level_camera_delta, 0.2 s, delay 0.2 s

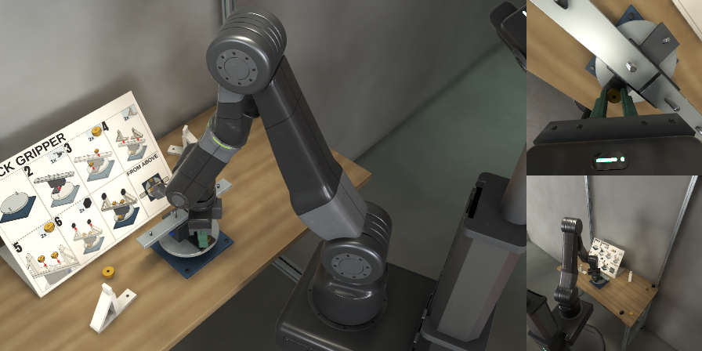R -131 1056 853, 0 100 0, -2 0 100, 23. Base. Camera 1131, 0 71 70, 100 0 0

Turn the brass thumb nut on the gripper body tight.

R501499501500512500515 B500500500
